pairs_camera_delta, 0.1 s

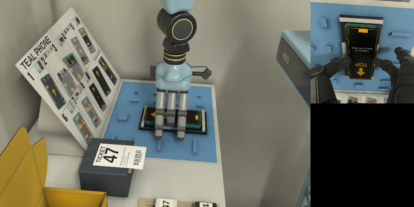R 49 29 1006, -2 83 56, -9 56 -83, 55, tips 0 -40 165, 30 95 176, 0 38 167, -30 94 176. Camera 618, 2 -83 -55

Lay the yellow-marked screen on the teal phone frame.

position x=+4 y=-1 z=+5 grip=-15 thumb thumb_x=+0 thumb_y=+5 thumb_z=-1 index index_x=+0 index_y=+0 index_z=+0 middle middle_x=+0 middle_y=-7 middle_z=-2 ring ring_x=+0 ring_y=+0 ring_z=+0
